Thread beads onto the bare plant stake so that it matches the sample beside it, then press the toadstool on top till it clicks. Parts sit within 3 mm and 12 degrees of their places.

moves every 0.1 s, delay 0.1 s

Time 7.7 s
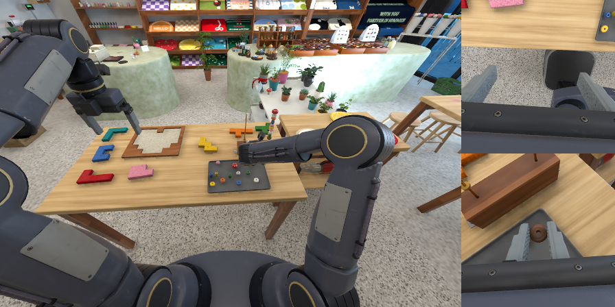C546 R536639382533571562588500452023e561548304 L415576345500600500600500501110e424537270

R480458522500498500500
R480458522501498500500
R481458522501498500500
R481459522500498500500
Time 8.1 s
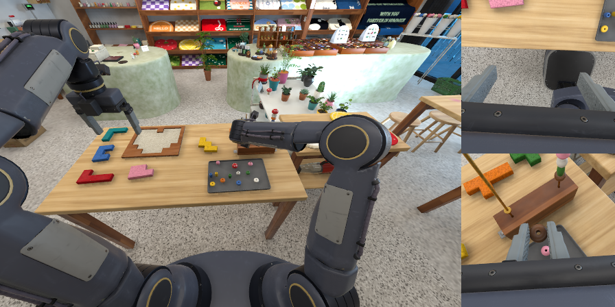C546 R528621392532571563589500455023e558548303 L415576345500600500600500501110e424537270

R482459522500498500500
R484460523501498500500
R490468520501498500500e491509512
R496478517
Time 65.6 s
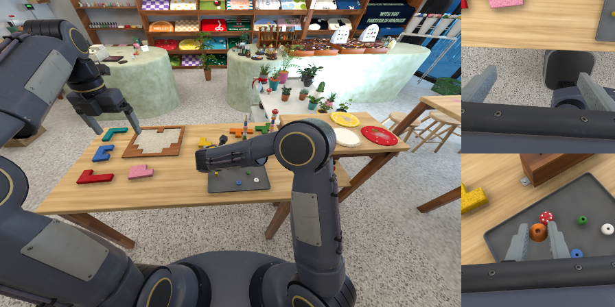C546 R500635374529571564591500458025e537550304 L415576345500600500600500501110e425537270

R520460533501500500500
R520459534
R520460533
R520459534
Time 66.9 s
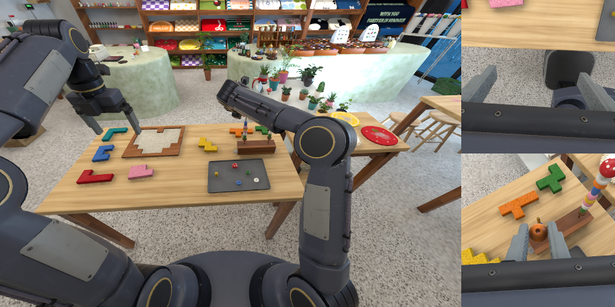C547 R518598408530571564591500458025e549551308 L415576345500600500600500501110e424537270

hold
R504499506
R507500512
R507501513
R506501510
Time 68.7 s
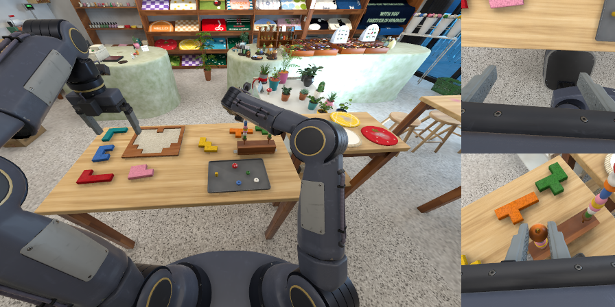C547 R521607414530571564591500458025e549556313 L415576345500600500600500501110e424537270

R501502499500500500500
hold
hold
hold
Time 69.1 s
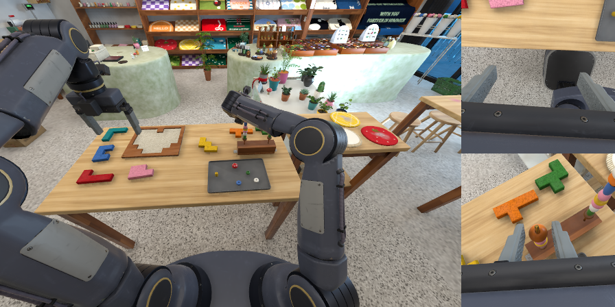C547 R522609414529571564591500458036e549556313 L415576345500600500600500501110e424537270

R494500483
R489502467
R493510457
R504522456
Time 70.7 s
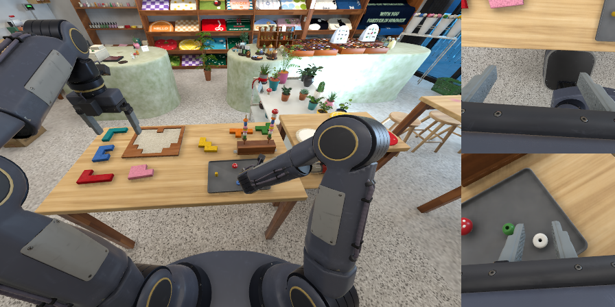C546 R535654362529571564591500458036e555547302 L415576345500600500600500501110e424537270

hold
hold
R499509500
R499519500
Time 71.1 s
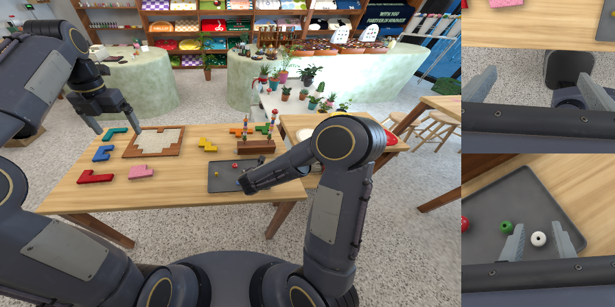C546 R535655362529571564591500458036e555547303 L415576345500600500600500501110e424537270

R500522500
R500519500
R500511499
R501503499
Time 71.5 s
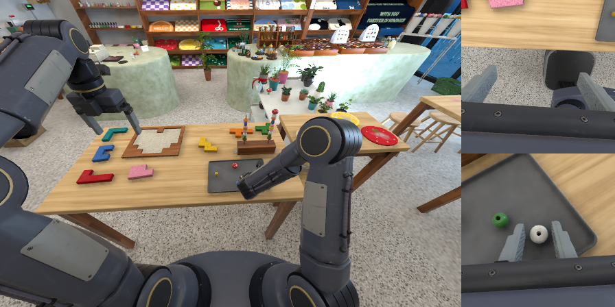C547 R535664362529571564591500458036e551552309 L415576345500600500600500501110e424537270

hold
R501499499500500500484
hold
hold
hold
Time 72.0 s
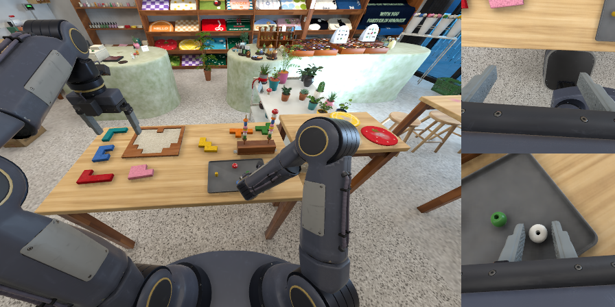C546 R535664362529571564591500458035e551553310 L415576345500600500600500501110e424537270

hold
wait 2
R500499499501500500492
hold
R501500499500500500500
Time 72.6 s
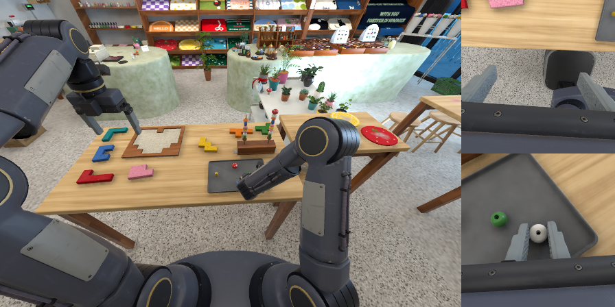C546 R535664362529571564591500458025e551553310 L415576345500600500600500501110e424537270

hold
R501497500
R500483500
R499468501
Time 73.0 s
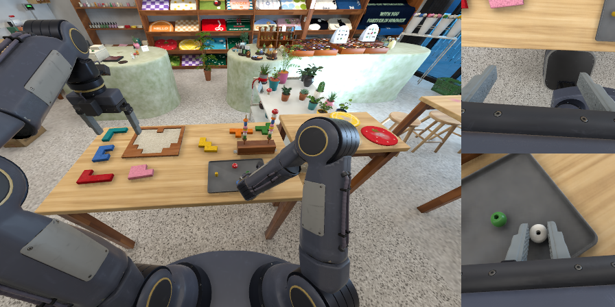C546 R535664362530571564591500458025e551553310 L415576345500600500600500501110e424537270

R497457507
R493453516
R489454525
R487457531
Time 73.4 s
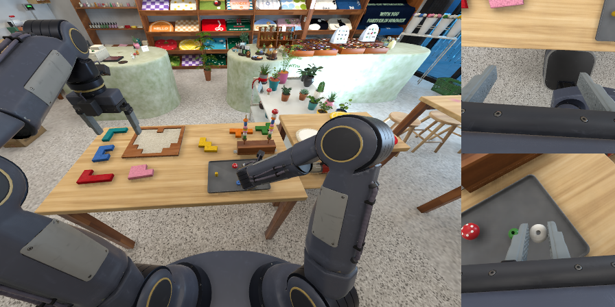C546 R534650364529571564591500458025e556545299 L415576345500600500600500501110e424537270

R487459533
R487459533
R486459533
R486459533
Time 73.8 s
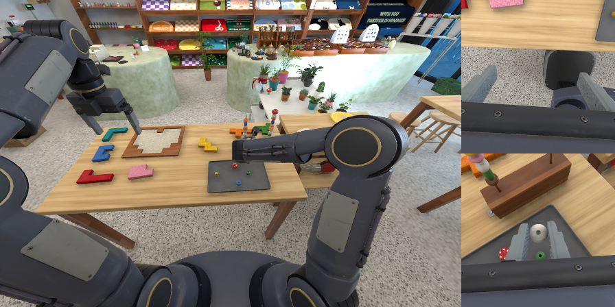C546 R528630379530571564591500458025e557543297 L415576345500600500600500501110e424537270

R486461532
R487459534
R488461533
R489462532
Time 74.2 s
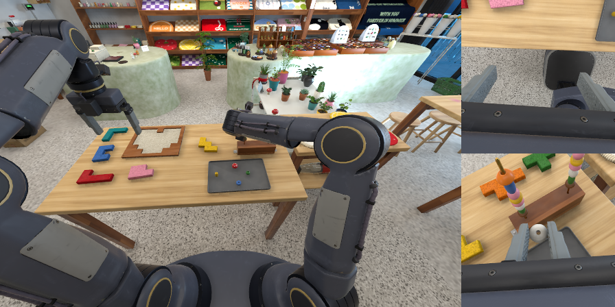C546 R522612394530571564591500458025e554546301 L415576345500600500600500501110e424537270

R493468528
R498477522
R501486512
R501495504
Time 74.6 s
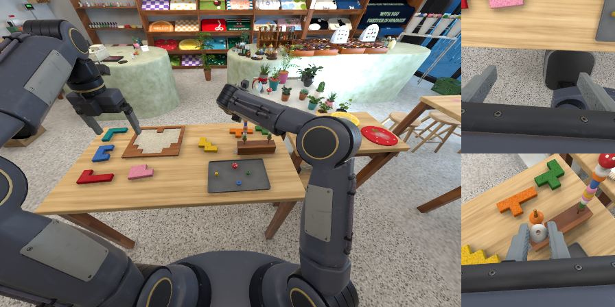C547 R518599406530571564591500458025e549550307 L415576345500600500600500501110e424537270

hold
hold
R504500505
R507500512
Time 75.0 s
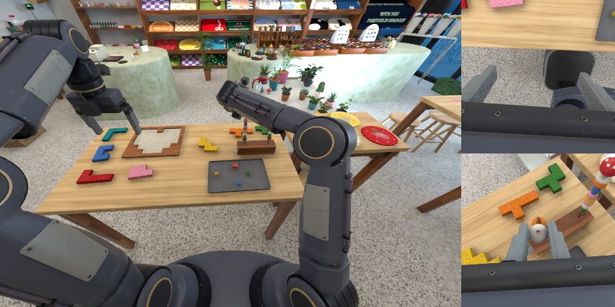C547 R518598408530571564591500458025e548551307 L415576345500600500600500501110e424537270

R508501514
R507501511
R504501506
R502503502
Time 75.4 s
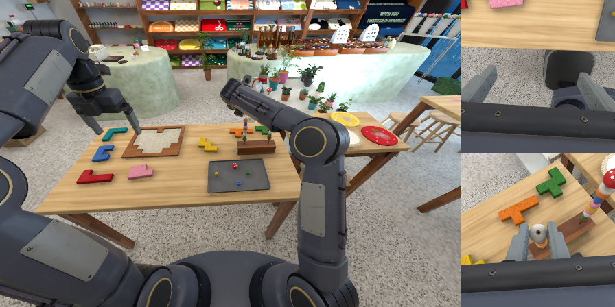C547 R521599413530571564591500458025e548554310 L415576345500600500600500501110e424537270

R501504500
R501504499
R501503499
hold
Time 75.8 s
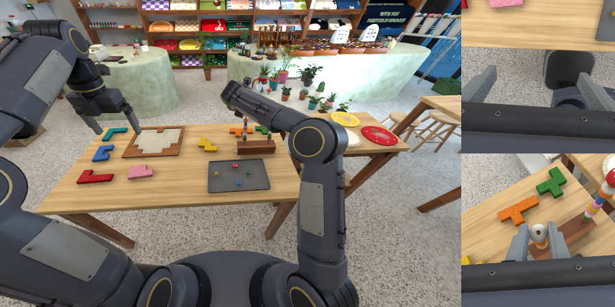C547 R521601414530571564591500458025e548554311 L415576345500600500600500501110e424537270

hold
hold
R501507499
R501514499500500500514
R501511499500500500512
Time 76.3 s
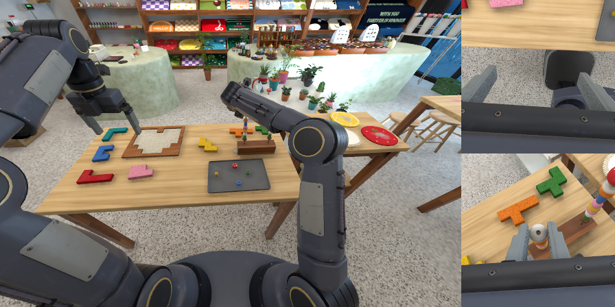C547 R521602414530571564591500458025e548554311 L415576345500600500600500501110e424537270

hold
hold
hold
hold
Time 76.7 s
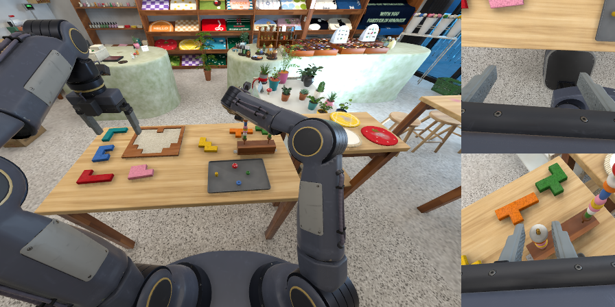C547 R521605414530571564591500458037e548555312 L415576345500600500600500501110e424537270

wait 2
R494500483e504495494
R487503468500500500506
R485516462
R487532465
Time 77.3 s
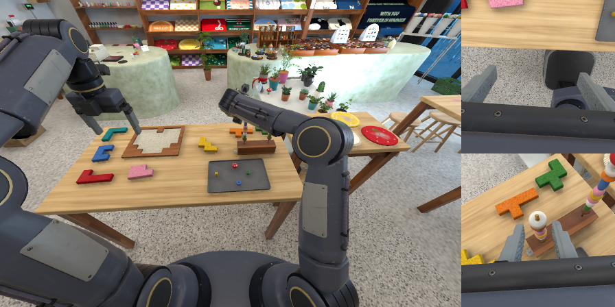C547 R518606407529571564591500458037e549552308 L415576345500600500600500501110e424537270

R489544470
R490548475
R491552475
R492551475
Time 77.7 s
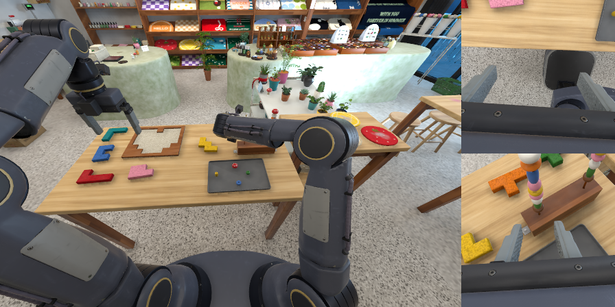C546 R513623395530570564591500458043e547550306 L415576345500600500600500501110e424537270

R493550477
R493550480
R495545485
R497535490
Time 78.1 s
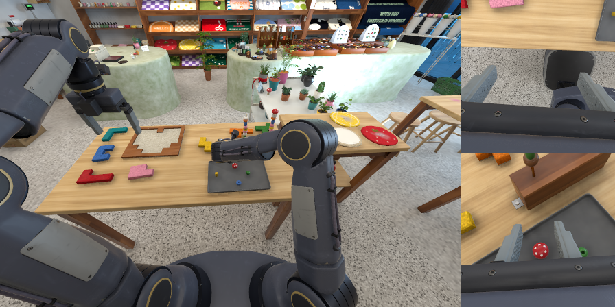C546 R510645386530571564591500458043e539554310 L415576345500600500600500501110e424537270

R499520494
hold
hold
R500507499e500506506
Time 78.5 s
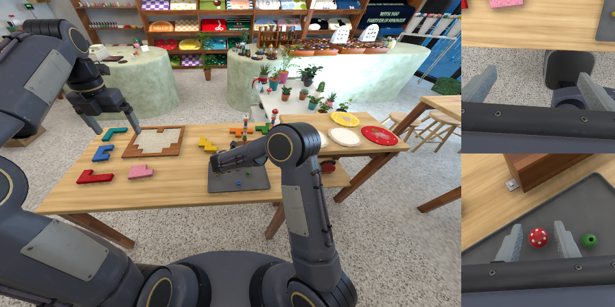C547 R509655383530571564591500458043e535557312 L415576345500600500600500501110e425537270

R500516500
R500519500
R501515500
R501509499
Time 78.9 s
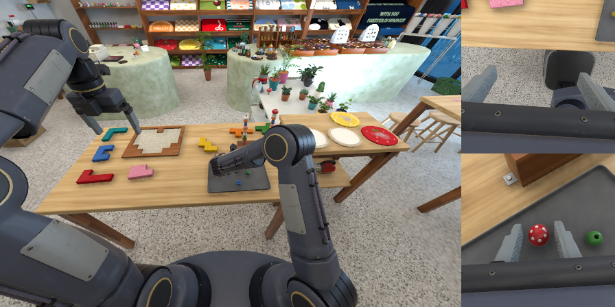C547 R508660383530571564591500458043e534561315 L415576345500600500600500501110e425537270

hold
hold
R501499499500500500480
hold
hold
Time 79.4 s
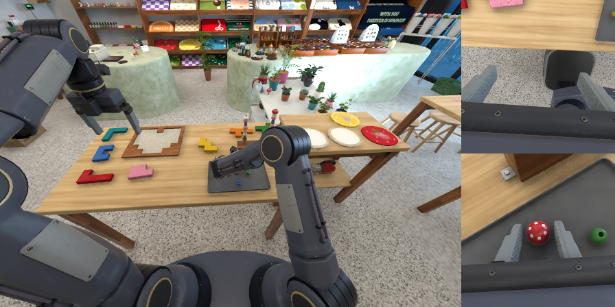C547 R508663383530571564591500458043e533562316 L415576345500600500600500501110e425537270

hold
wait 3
R500499499500500501490
hold
hold
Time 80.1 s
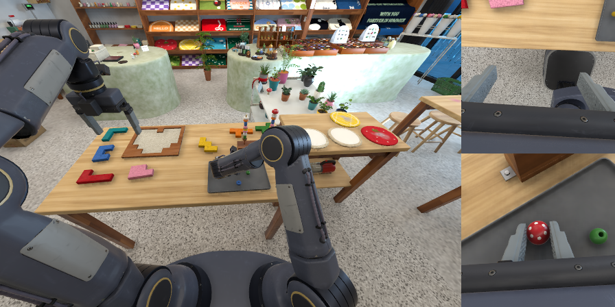C547 R508662383529571564591500458030e533562316 L415576345500600500600500501110e425537270

hold
R501484499
R502467500
R503454503500500500500
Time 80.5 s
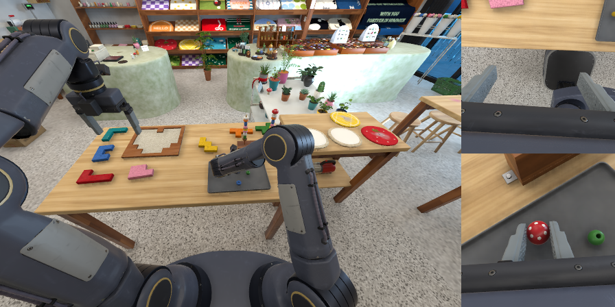C547 R508658383529571564591500458030e534561315 L415576345500600500600500501110e425537270

R504450508
R506450514
R508451517
R509450519
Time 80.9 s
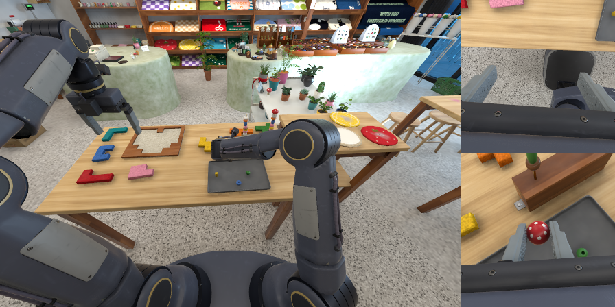C546 R510638388529571564591500458030e541553308 L415576345500600500600500501110e425537270

R509450519
R509451518
R510450519
R509452519
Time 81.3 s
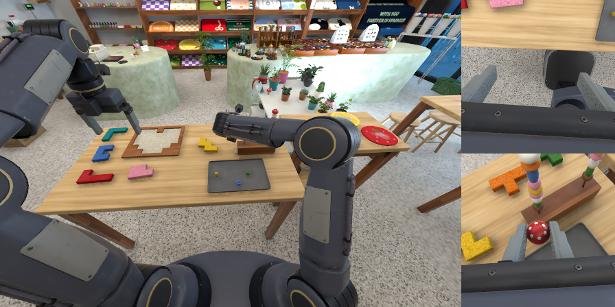C547 R514616396529571564591500458030e547549305 L415576345500600500600500501110e424537270

R509452520
R509462519
R508474516
R505486509
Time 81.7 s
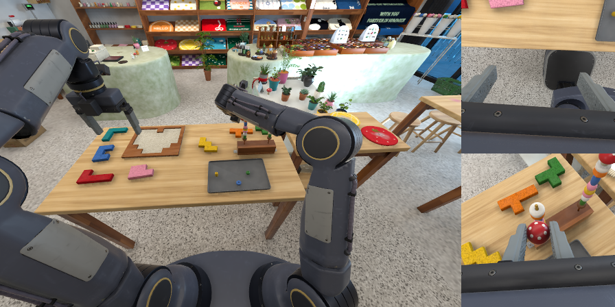C546 R517599405529571564591500458030e549549305 L415576345500600500600500501110e424537270

hold
R501499499
hold
R502500501
R504500507
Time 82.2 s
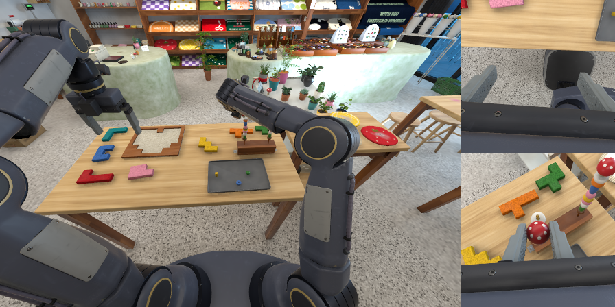C547 R518597406529571564591500458030e548550306 L415576345500600500600500501110e424537270

R507500514
R508500516
R507501513
R505502508
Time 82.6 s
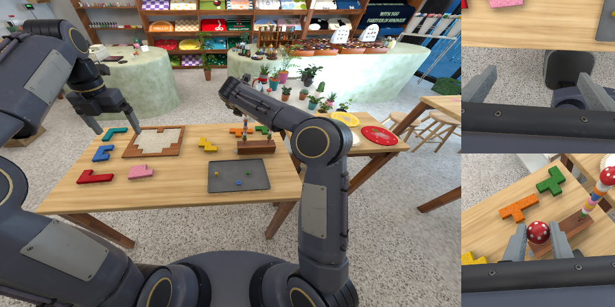C547 R520597411529571564591500458030e548553309 L415576345500600500600500501110e424537270

R503503503
R502504500
R501504499
hold
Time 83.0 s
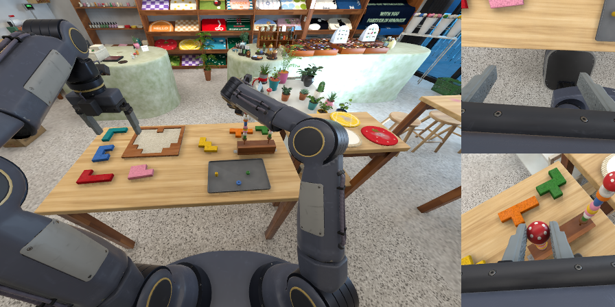C547 R521599414529571564591500458030e548554311 L415576345500600500600500501110e424537270

R500501499
hold
hold
R501500498
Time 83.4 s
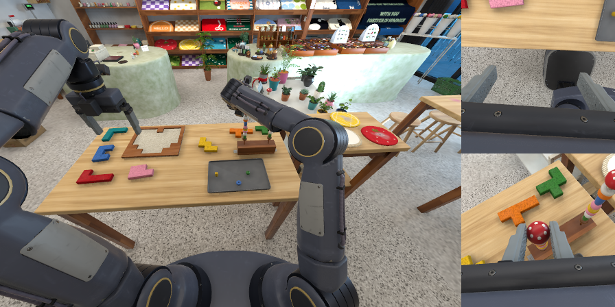C547 R521600414529571564591500458030e547554311 L415576345500600500600500501110e424537270

R501501498
R501503499
R501503499
R501504499
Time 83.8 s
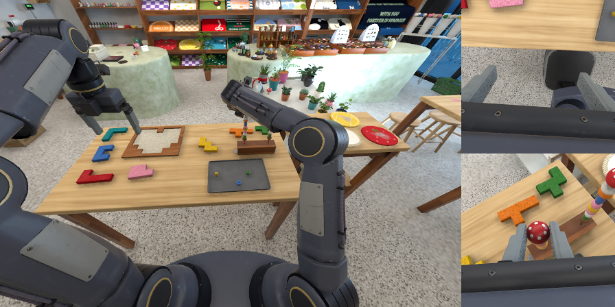C547 R521601414529571564591500458030e548554311 L415576345500600500600500501110e424537270

R501503498
R501503498500500500500
hold
hold
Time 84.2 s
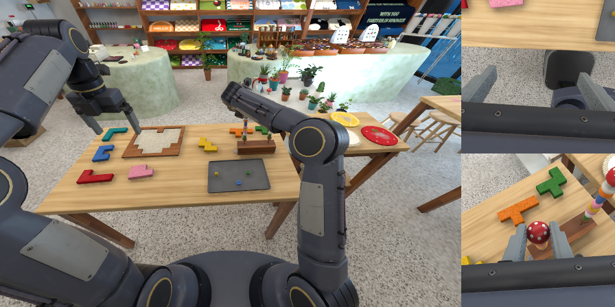C546 R522601414530570565591500458030e548554311 L415576345500600500600500501110e424537270

R501501499
R501500499499500500516
R501499499
R501499499500500500500
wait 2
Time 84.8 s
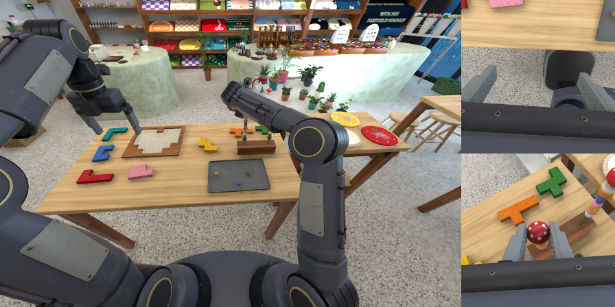C547 R522601414530571564591500458030e548554311 L415576345500600500600500501110e424537270

hold
R499498497
R495494487
R490489476e504490489
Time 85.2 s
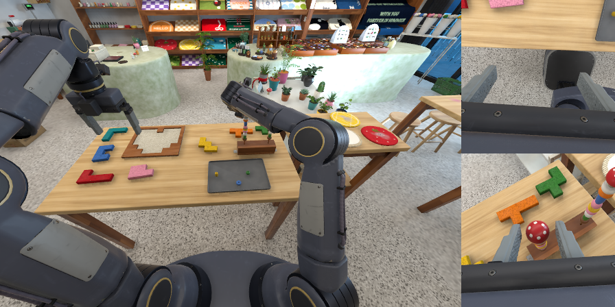C547 R521601414530571564591500458046e548554311 L415576345500600500600500501110e424537270

R486484466
R485483462
R486484466
R489488474
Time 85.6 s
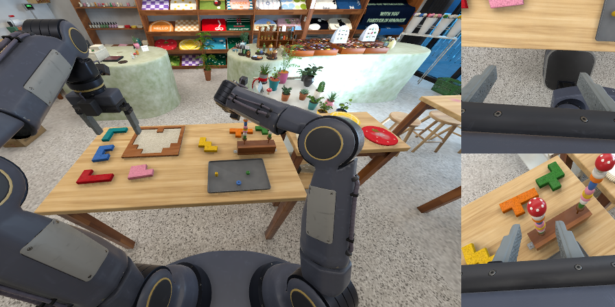C547 R516595401529570565591500458046e549548304 L415576345500600500600500501110e424537270

R495494486
R499498495
hold
hold
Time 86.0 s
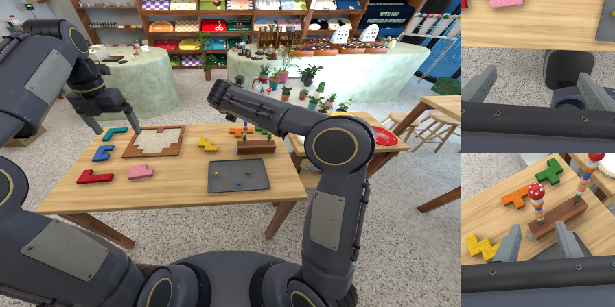C546 R513592395530570565591500458046e549545300 L415576345500600500600500501110e424537270

hold
hold
hold
hold
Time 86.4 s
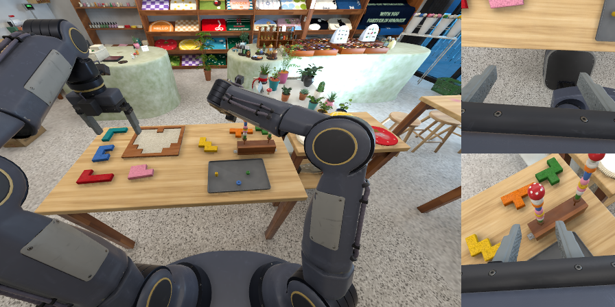C546 R513592395530571564591500458046e549545300 L415576345500600500600500501110e424537270

hold
hold
